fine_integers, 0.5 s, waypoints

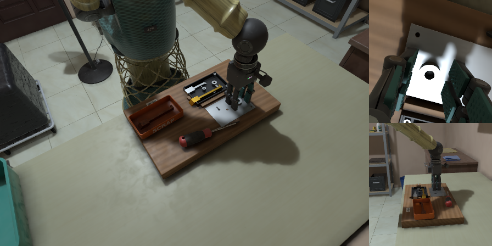R 743 138 61, 1 1 -100, 17 -99 -1, 42. Base. Camera 1142 -181 640, -54 17 -82, 38 92 -6
74291,13792,6060,-31170,-2679,-124,4157,0,0,0

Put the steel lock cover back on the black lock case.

74320,13867,5724,-31170,-2679,-133,158,-19,2,2
